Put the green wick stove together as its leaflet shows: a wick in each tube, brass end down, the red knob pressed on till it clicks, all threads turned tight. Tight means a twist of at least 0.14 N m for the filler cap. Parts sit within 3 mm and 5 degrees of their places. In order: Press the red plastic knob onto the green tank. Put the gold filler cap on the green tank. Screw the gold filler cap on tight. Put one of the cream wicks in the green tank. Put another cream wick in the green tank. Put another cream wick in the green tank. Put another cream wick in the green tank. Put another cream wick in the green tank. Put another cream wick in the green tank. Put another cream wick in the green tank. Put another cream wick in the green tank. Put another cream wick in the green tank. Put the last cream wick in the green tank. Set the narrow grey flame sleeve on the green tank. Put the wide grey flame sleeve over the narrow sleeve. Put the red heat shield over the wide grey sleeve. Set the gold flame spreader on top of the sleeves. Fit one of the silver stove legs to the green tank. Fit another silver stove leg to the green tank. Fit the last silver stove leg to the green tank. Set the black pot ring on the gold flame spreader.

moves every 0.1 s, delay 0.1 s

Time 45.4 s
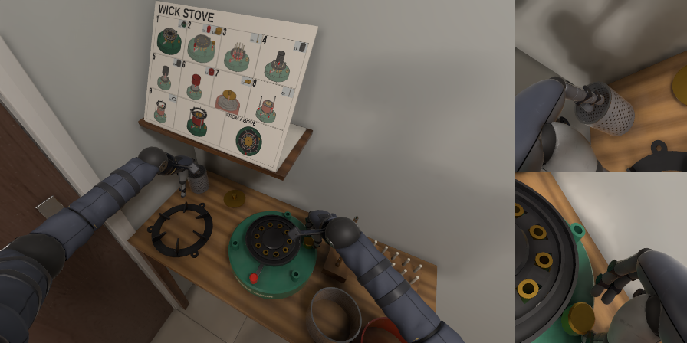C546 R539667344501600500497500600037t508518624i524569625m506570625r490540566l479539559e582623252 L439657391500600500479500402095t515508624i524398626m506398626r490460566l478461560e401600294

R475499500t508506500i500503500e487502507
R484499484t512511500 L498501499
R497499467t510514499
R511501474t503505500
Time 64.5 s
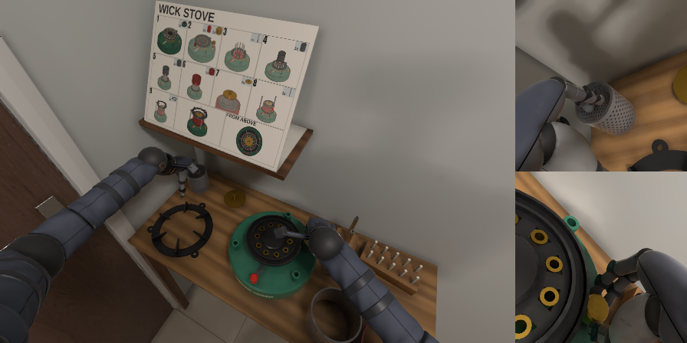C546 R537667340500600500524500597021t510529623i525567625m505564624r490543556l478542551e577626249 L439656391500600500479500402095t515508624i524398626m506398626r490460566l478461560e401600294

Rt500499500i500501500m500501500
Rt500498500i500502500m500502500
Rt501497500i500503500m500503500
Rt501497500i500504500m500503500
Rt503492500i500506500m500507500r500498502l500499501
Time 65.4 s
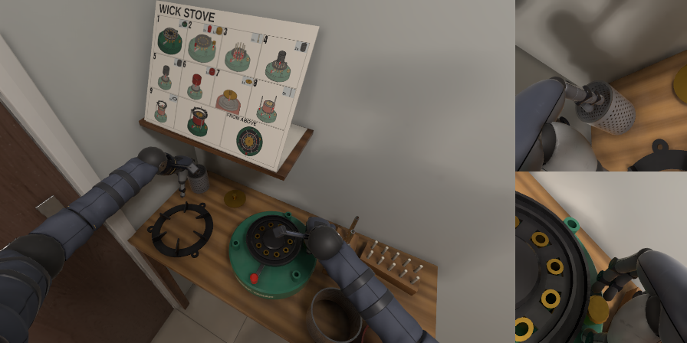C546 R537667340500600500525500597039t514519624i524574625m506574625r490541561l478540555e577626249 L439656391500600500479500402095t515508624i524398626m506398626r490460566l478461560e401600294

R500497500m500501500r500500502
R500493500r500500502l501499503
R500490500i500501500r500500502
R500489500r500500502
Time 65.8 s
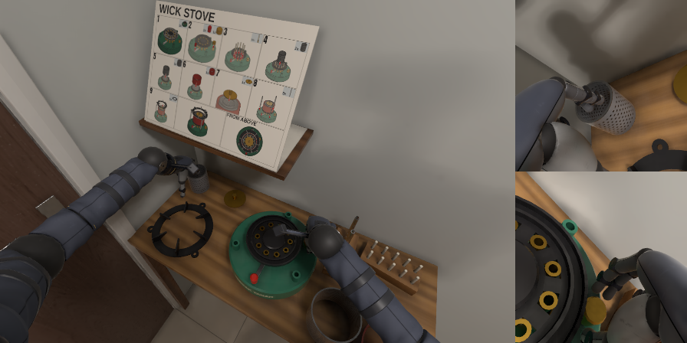C546 R537665340500600500525500597040t514519624i524574625m506575625r490541564l479539559e577626250 L439656391500600500479500402095t515508624i524398626m506398626r490460566l478461560e401600294

R500492500
Rr500499501
Rr500499501
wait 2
Rt501498500i500502501m500498499
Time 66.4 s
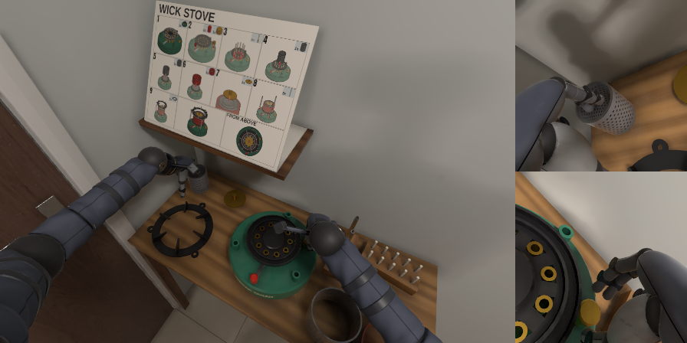C546 R537663340500600500525500597040t514519624i524575625m506575625r490540566l479539559e577626250 L439656391500600500479500402095t515508624i524398626m506398626r490460566l478461560e401600294

Rt501490501i498511502m499486491
Rt500479501i495522501m499472473
Rt500474499i495525498m500473463
Rt500479497i494519496m501487465
Rm501498479
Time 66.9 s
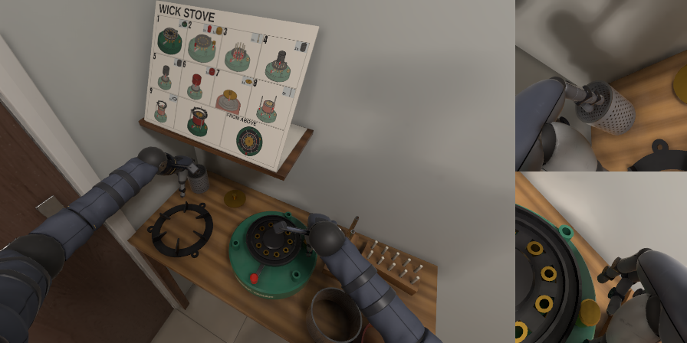C546 R537663340500600500525500597061t515496625i519600626m505545592r490540566l479539559e577626250 L439656391500600500479500402095t515508624i524398626m506398626r490460566l478461560e401600294

Rm500498491
Ri499501500m500499494
Rt500499500m500499496
R501498499t500511502i499487502
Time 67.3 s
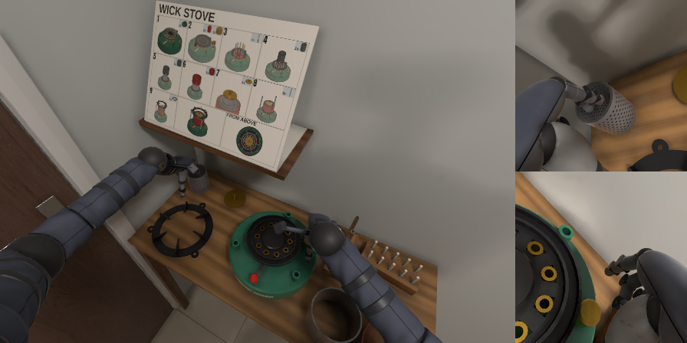C546 R537663340500600500525500597071t515488623i516607623m506543575r490540566l479539559e577626250 L439656391500600500479500402095t515508624i524398626m506398626r490460566l478461560e401600294

R503493498500499500500t500516501i499488502
R507486496500498500500t500515498i500488501
R518476492501495500500t500511492i500489491
R529469487502493500500t501512484i500489488
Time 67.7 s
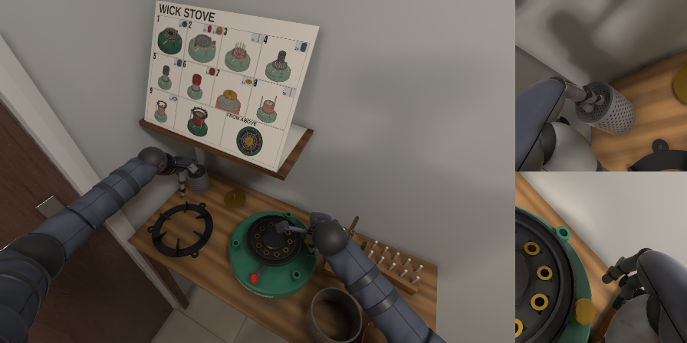C546 R539658339500600500523500597048t515505623i515592625m506543574r490540566l479539559e582625249 L439656391500600500479500402095t515508624i524398626m506398626r490460566l478461560e401600294

R538467485502492500500t501510486i501489484
R543469486502492500500t501511490i502490490e545481484
R548474489501491500500t501511496i502490494
R551484493501491500500t501511499i501491499
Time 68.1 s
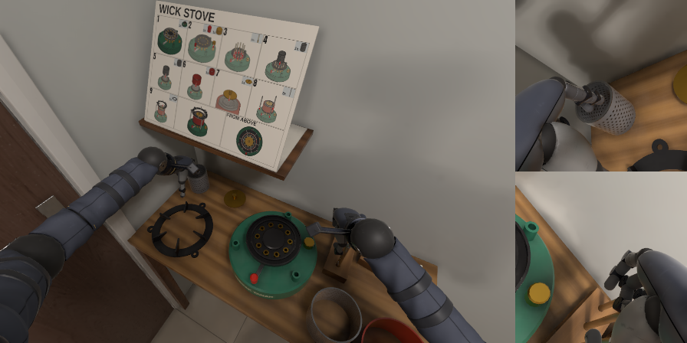C546 R556645333500600504511496599025t517519607i517575608m506543574r490540566l479539559e600617242 L439656391500600500479500402095t515508624i524398626m506398626r490460566l478461560e401600294

R550500498502492500500t501509500i501492500
R547517502502492500500i500495500
R540533505502491500500t500502500
R531543508502491500500t499497499i500495498m500500499r500500499l500500499
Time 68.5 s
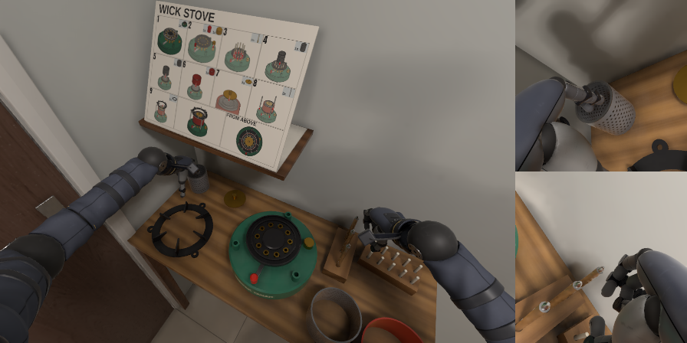C546 R576647333500600506498494600010t518529607i517566608m506543574r490540566l479539559e613609233 L439656391500600500479500402095t515508624i524398626m506398626r490460566l478461560e401600294

R521548507502492500500t500498500i501497500m500500501r500500501l500500501
R513545506503493500500t500499499i500498499m500500501r500500501l500500501
R506534503502495500500t501508497i501493497m500500498r500501498l500500498
R502521501501496500500t500503500i500500501m500501500r500501500l500500499
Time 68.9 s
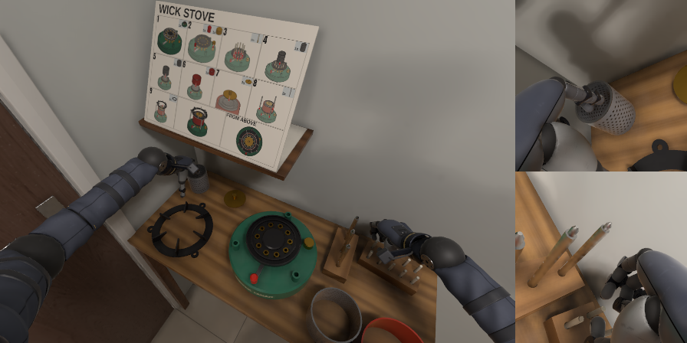C546 R585666336498600509487491599010t517528606i518563607m506543574r490540566l479539560e612609232 L439656391500600500479500402095t515508624i524398626m506398626r490460566l478461560e401600294

R500510500t500504499i500497499m500500499r500500499
Rt500498502i499503502m500500502r500500501l500500501
Rm500500501
Rt500498501r500500501
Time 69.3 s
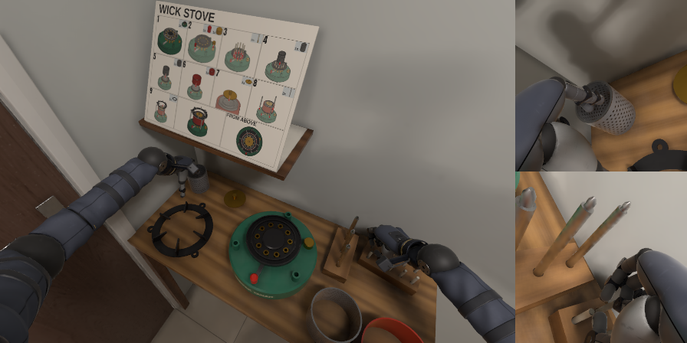C546 R585670336498600509484490598007t518531607i518563608m506543574r490541566l478539559e612609232 L439656391500600500479500402095t515508624i524398626m506398626r490460566l478461560e401600294

R500500500t500501500i500499500
R499504499i500499500
R498509498
R499512498
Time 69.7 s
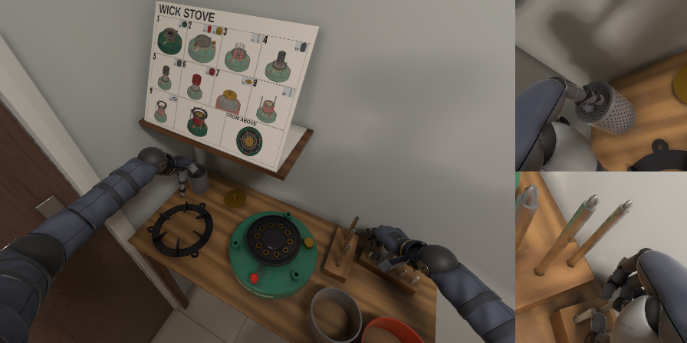C546 R584672335498600509484490598006t518532606i518562608m506543574r490540566l478539559e612610232 L439656391500600500479500402095t515508624i524398626m506398626r490460566l478461560e401600294

R500511499
hold
hold
hold
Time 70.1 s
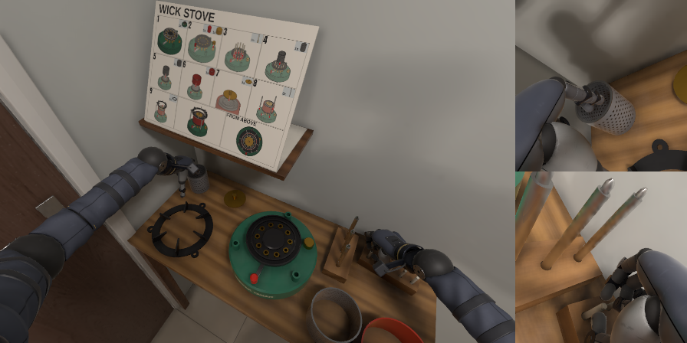C546 R584675335498600509484490598006t518532606i518562608m506543574r490540566l478539559e611611232 L439656391500600500479500402095t515508624i524398626m506398626r490460566l478461560e401600294

Rt500504500i501495500
hold
Ri501495500
Rt500502500i500495500
Ri500495500
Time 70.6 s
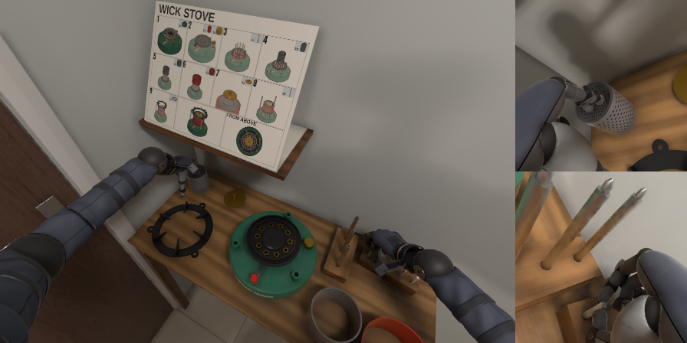C546 R584675335498600509484490598000t518536607i519557608m506543574r490540566l478539559e611611232 L439656391500600500479500402095t515508624i524398626m506398626r490460566l478461560e401600294

Rt500497500i500499500
Rt500500498i500498498m500500499r500500499l501500499
R500501500i500499498m500500497r500500497l501501498
R500499500t500503499i500497499l501500497
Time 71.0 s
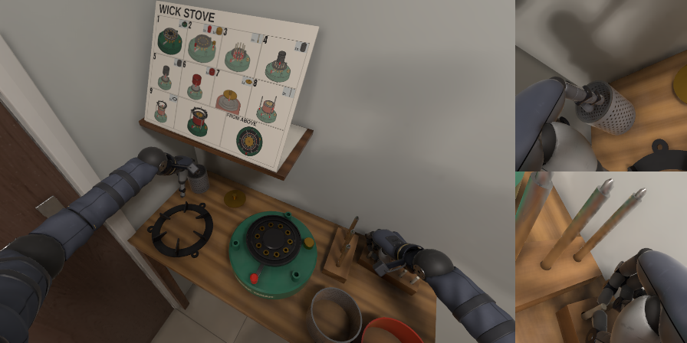C546 R584675335498600509484491598000t518535605i519555607m506543572r490541564l479539558e611611232 L439656391500600500479500402095t515508624i524398626m506398626r490460566l478461560e401600294

R500492500t500502500m500500497r500500497
R500483500m500500497r500500497l500500498
R500472500r500501498
R498465499t500503499l500501499
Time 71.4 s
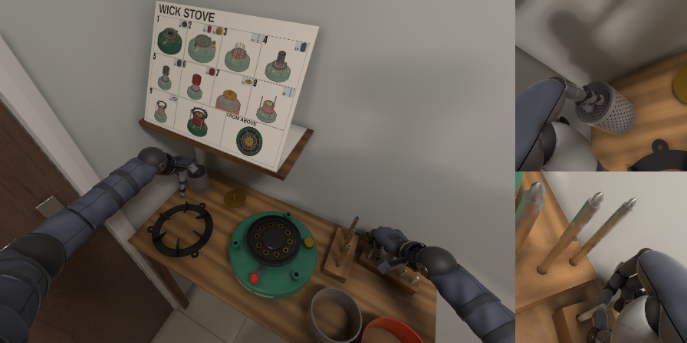C546 R584668335498600509484490598000t518535606i519554608m506544569r490541561l479539556e613609232 L439656391500600500479500402095t515508624i524398626m506398626r490460566l478461560e401600294

R492463494m500500499
R483465488500499500500
R473467482500498500500
R462469478500498500500
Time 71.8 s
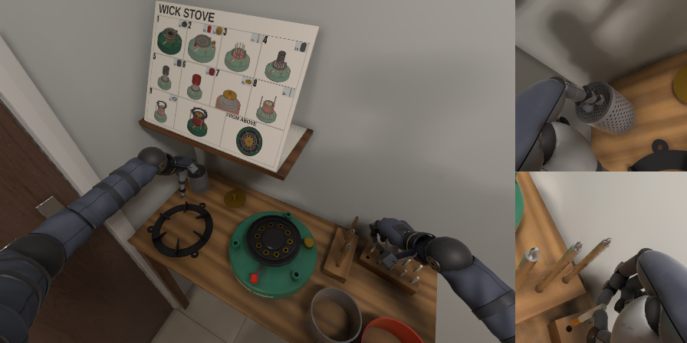C546 R578653331498599510483490598000t517535606i519554608m506544568r490541561l479540555e616606229 L439656391500600500479500402095t515508624i524398626m506398626r490460566l478461560e401600294

R456472479500498500500
R452476483500498500500
R448481488499498500500
R446484494499498500500
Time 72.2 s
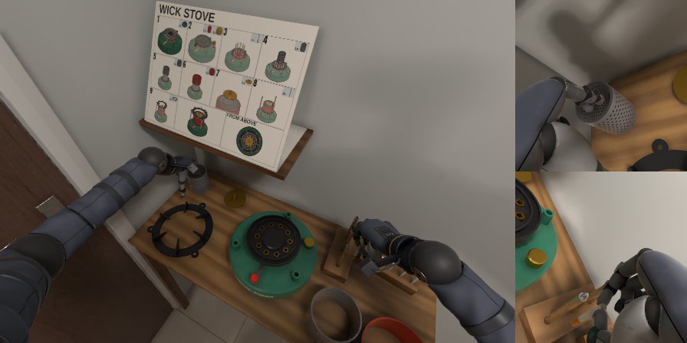C546 R558643323498599510480490598000t517535606i519554608m506544568r490541561l479540555e610611231 L439656391500600500479500402095t515508624i524398626m506398626r490460566l478461560e401600294

R445488500500498500500
R444491505500497500500
R444495511e461517535
R446499517500497500500
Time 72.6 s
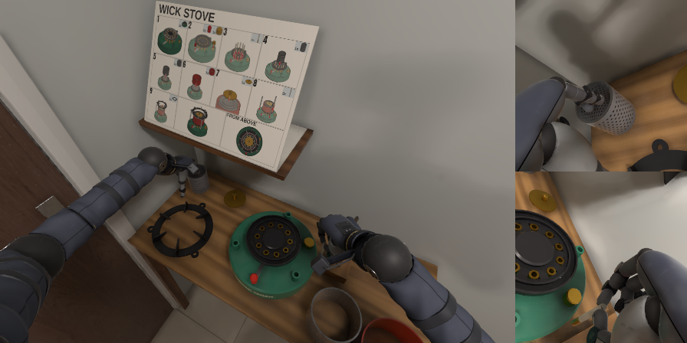C546 R534639325498600510477490597000t517535606i519554608m506544568r490541561l479540555e595620243 L439656391500600500479500402095t515508624i524398626m506398626r490460566l478461560e401600294

R448502521500497500500
R449505524500497500500
R450507526500498501500
R453509526500498501500
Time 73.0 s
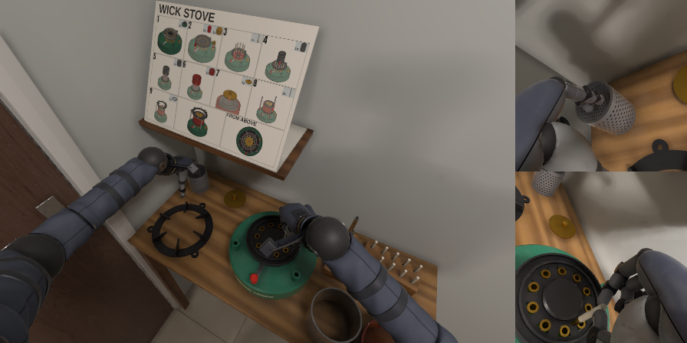C546 R512641335498600509473491596000t517535606i519554608m506544568r490541561l479540555e576623257 L439656391500600500479500402095t515508624i524398626m506398626r490460566l478461560e401600294

R461510523500498500500
R471510518501498500500
R485510510
R495509503
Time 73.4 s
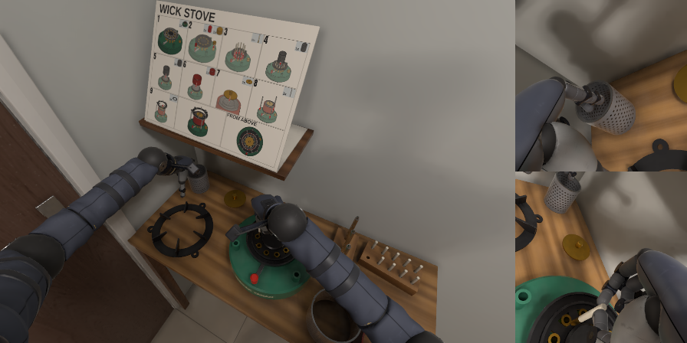C546 R499645342498600509471491595000t517535606i519554608m506544568r490541561l479540555e566622263 L439657391500600500479500402095t515508624i524398626m506398626r490460566l478461560e401600294

hold
hold
R501500500
hold
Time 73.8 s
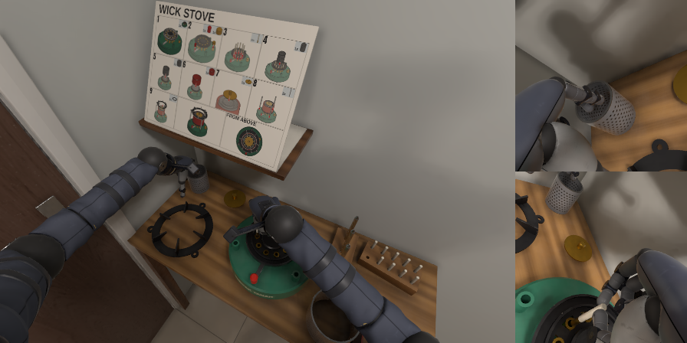C546 R499646342497600510471490595000t517535606i519554608m506544568r490541561l479540555e565623263 L439656391500600500479500402095t515508624i524398626m506398626r490460566l478461560e401600294

R500501500
R500502501
R499502501
hold
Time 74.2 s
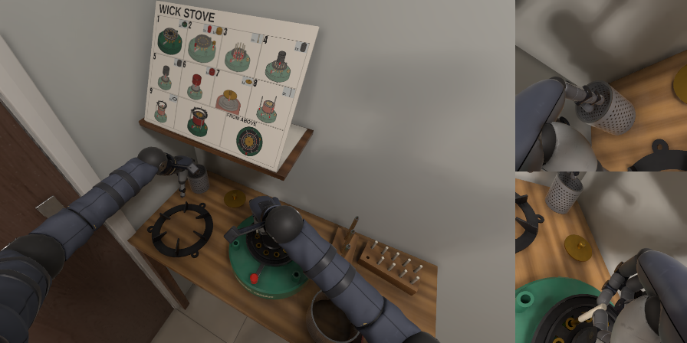C546 R499647343497600509471490595000t517535606i519554608m506544568r490541561l479540555e565623263 L439656391500600500479500402095t515508624i524398626m506398626r490460566l478461560e401600294

R500501500
hold
hold
R500499499
hold
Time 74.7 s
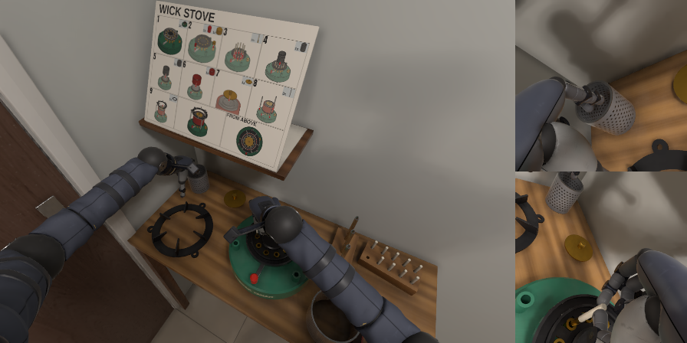C546 R498647343497600509471490595000t517535606i519554608m506544568r490541561l479540555e565623263 L439656391500600500479500402095t515508624i524398626m506398626r490460566l478461560e401600294

R500502499
R500505500
R501505500
hold
hold
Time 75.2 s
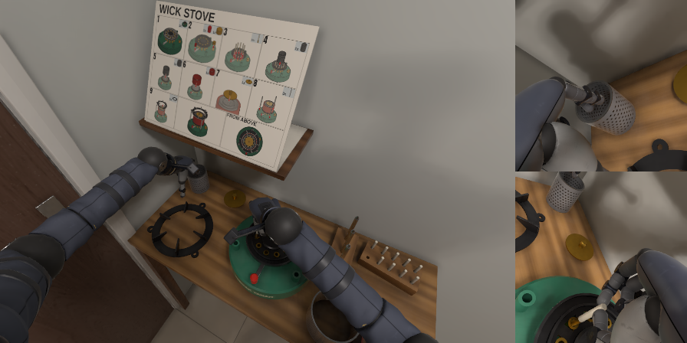C546 R499648343497600509471490595000t517535606i519554608m506544568r490541561l479540555e565623262 L439657391500600500479500402095t515508624i524398626m506398626r490460566l478461560e401600294

hold
R500511499
R500522498
R501526498
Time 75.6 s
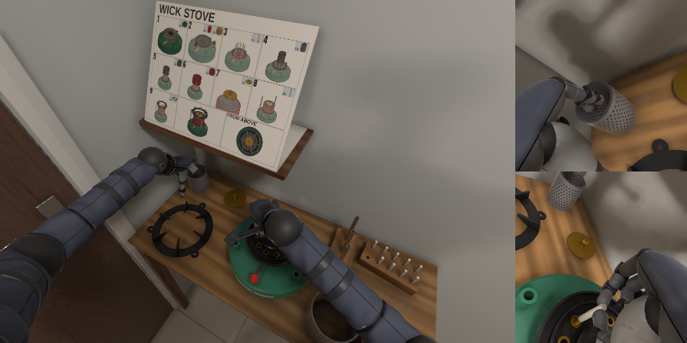C546 R499653342497600509471490595000t517535606i519554608m506544568r490541561l479540555e565624261 L439657391500600500479500402095t515508624i524398626m506398626r490460566l478461560e401600294

R501522500
R500513500
R500505500
R500500500
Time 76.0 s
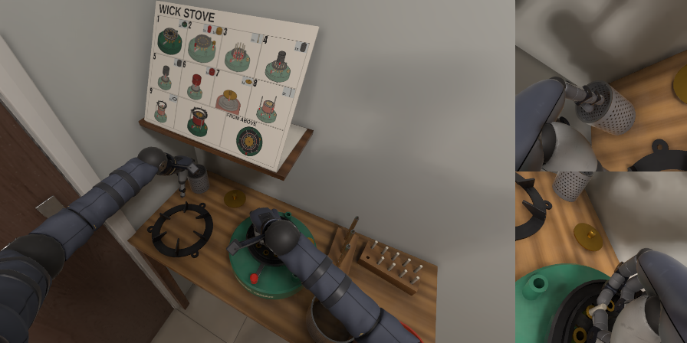C546 R499659342497600509471490595000t517535606i519554608m506544568r490541561l479540555e565625259 L439657391500600500479500402095t515508624i524398626m506398626r490460566l478461560e401600294

hold
hold
hold
Rt500501500
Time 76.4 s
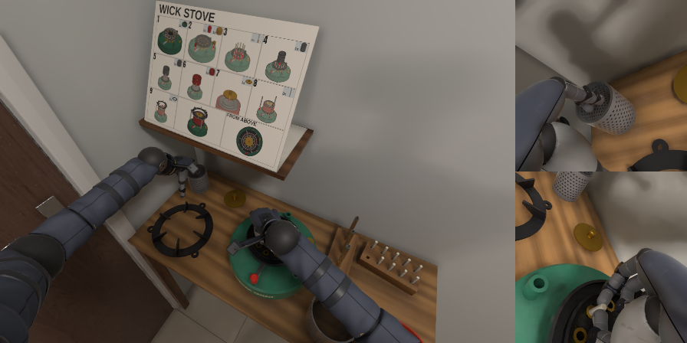C546 R499659342497600509471490595000t517535606i519554608m506544568r490541561l479540555e565625259 L439656391500600500479500402095t515508624i524398626m506398626r490460566l478461560e401600294

Rt499500500i500499500
Rt500498500i500502500
Rt500497501i499503500
Rt500496500i499504499
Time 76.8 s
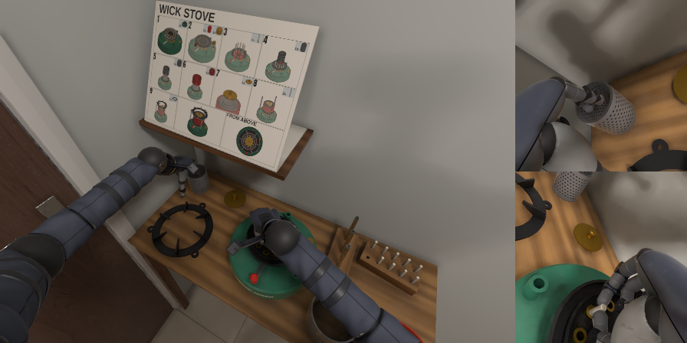C546 R499659342497600509471490595002t517533607i518556608m506544568r490541561l479540555e565625259 L439656391500600500479500402095t515508624i524398626m506398626r490460566l478461560e401600294

Rt500495500i499508500m500500502r500500501l500500501
Rt500498500r500500502l500500502
Rm500499503r500499503
R500497500m500499503r500499503l500500502e503498503
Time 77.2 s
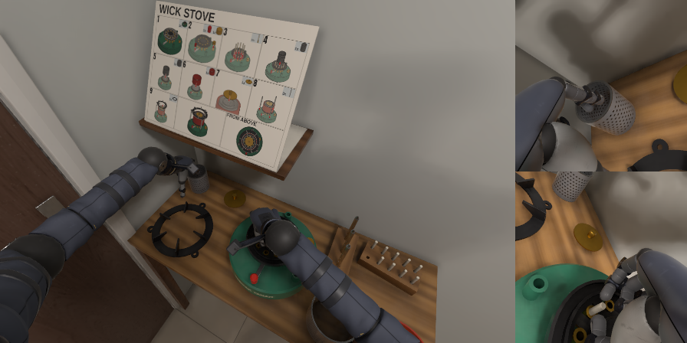C546 R499659342497600509471490595008t517530607i518564608m506543570r490541563l479540557e565625259 L439656391500600500479500402095t515508624i524398626m506398626r490460566l478461560e401600294

R500491500m500500502l500500502
R503485499500501500500m500500502r500500502
R509483498500504500500m500501502
R520484495500509500500l500499501
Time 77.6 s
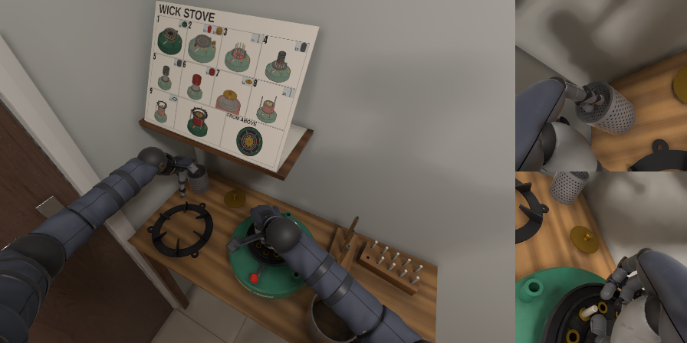C546 R500654342497599510473490596008t517530607i518564608m506543573r490540566l478540559e566624260 L439657391500600500479500402095t515508624i524398626m506398626r490460566l478461560e401600294

R534488492500513500500
R544491490500516500500
R550491490500518500500
R551491490499519500500l501500500e519502482
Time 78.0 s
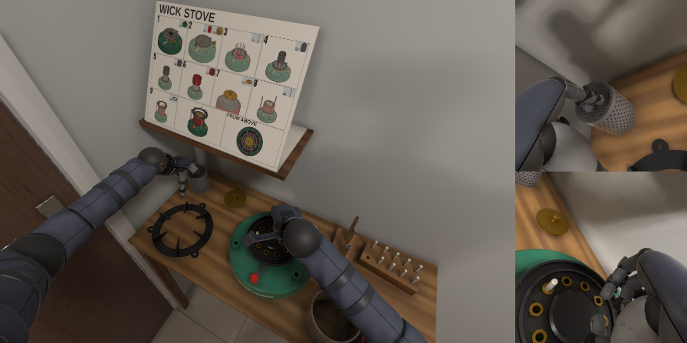C546 R518649338499599510495490599009t517530607i518564608m506543574r490540566l478539559e573626252 L439657391500600500479500402095t515508624i524398626m506398626r490460566l478461560e401600294

R551491490499519500500e519500484
R551491491500518499500e518500484
R552491492500518499500e517499485
R553493494499518499500e516498487
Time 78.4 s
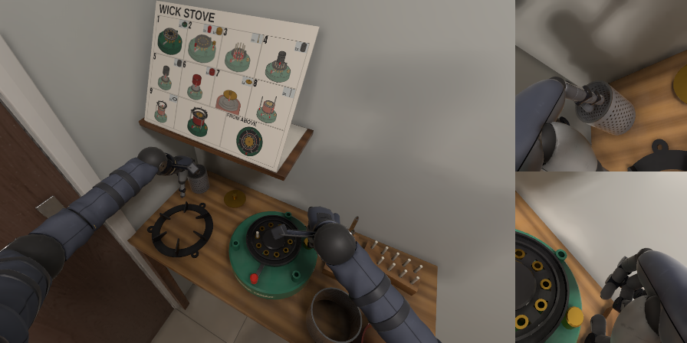C546 R540645334502599510522490597009t517530607i518564608m506543574r491540566l479539559e581626245 L439657391500600500479500402095t515508624i524398626m506398626r490460566l478461560e401600294

R553496496499518500500e515497489
R552501498500518500500e513498490
R552505502500518499500e511498492
R550512505500518499500e508497495
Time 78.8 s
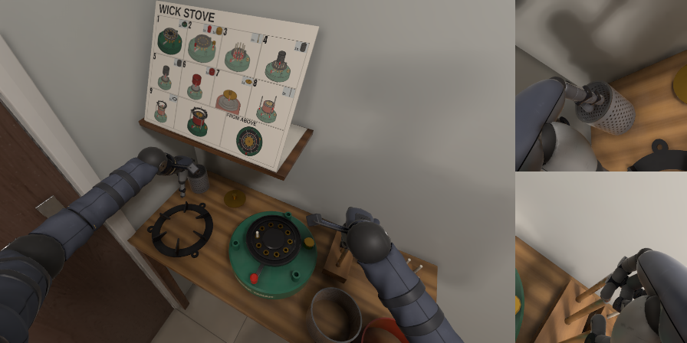C546 R562645334504600509547490588009t517530607i518564608m506543574r491540566l479539559e587625241 L439656391500600500479500402095t515508624i524398626m506398626r490460566l478461560e401600294

R547520508500518499500
R544527510500518499500
R539532513500518500500
R534535514500517500500
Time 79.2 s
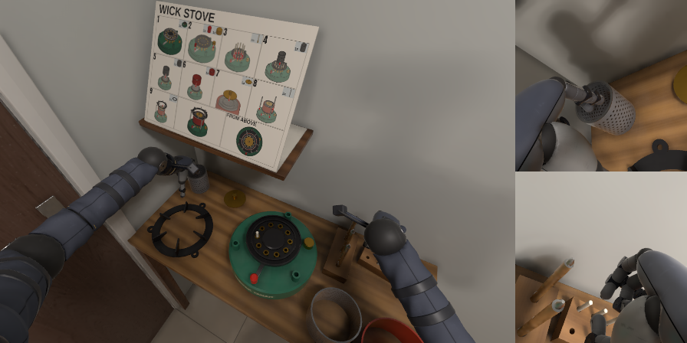C546 R581656338506600507569491572009t517530607i518564608m506543574r491540566l479539559e587625241 L439656391500600500479500402095t515508624i524398626m506398626r490460566l478461560e401600294

R528536514500515499500
R520531511500512499500
R511522507501509500500
R505512504501505500500
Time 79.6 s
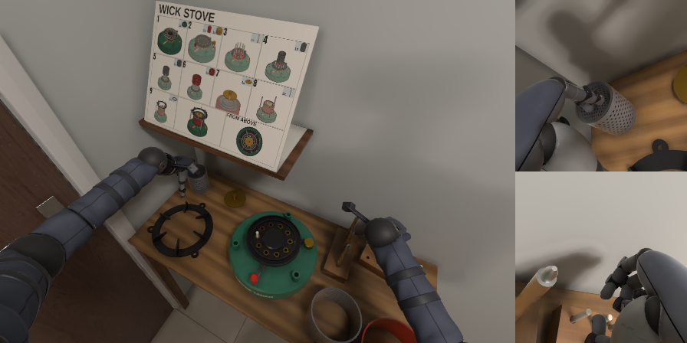C546 R591669342508600505581491558009t517530607i518564608m506543574r491540566l479539559e582625245 L439657391500600500479500402095t515508624i524398626m506398626r490460566l478461560e401600294

hold
hold
R499500500
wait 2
R499504499t500501499i500499499
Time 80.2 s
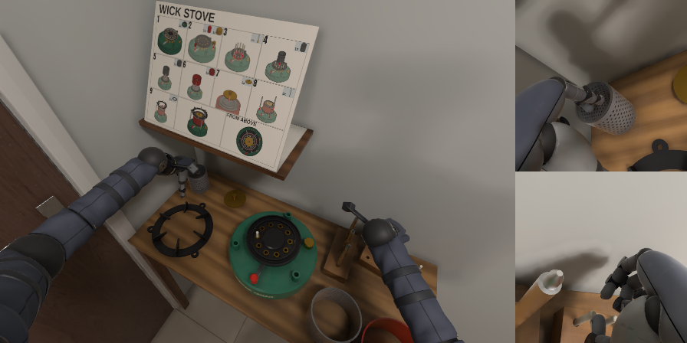C546 R591670343508600506582490557009t517530607i518564608m506543574r491540566l479539559e582625246 L439657391500600500479500402095t515508624i524398626m506398626r490460566l478461560e401600294

R498509498t501503498i501497498m500500499r500500499l500500499
R498512498t500501500i500499500m499500500r499500500l499500500
R499511498t500502499i500498499m500500499r500500499l500500499e501500499
R500507499t500501500m500500497r500500497l500500498
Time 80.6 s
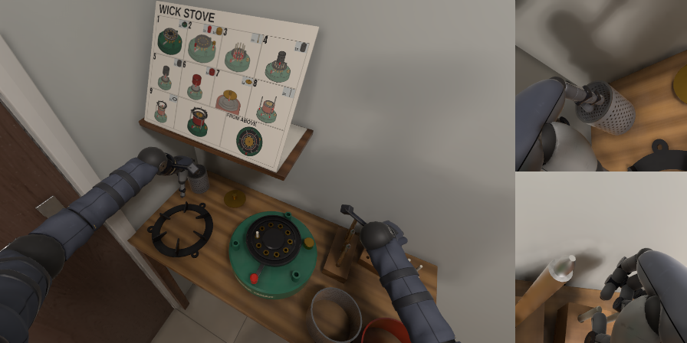C546 R590674342508600505582490557006t517532606i518562608m506543574r490540566l478539559e581626245 L439657391500600500479500402095t515508624i524398626m506398626r490460566l478461560e401600294

Ri500498499
Rt500499501i500500501m500500502r500500502l500500501
Ri500501501m500500502r500500502
Rt500503500i500497501m500500503r500500502
Rt500505500i500495500
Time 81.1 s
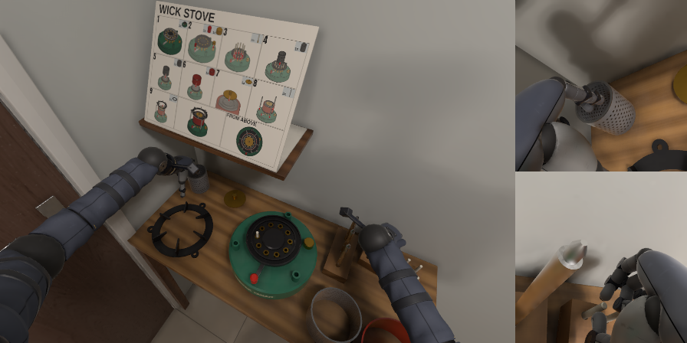C546 R590675342508600506582490557004t517533606i518561608m506543573r490540565l478539559e581626245 L439657391500600500479500402095t515508624i524398626m506398626r490460566l478461560e401600294

hold
Ri501495500
Ri501495500
Rt500497499i500499499
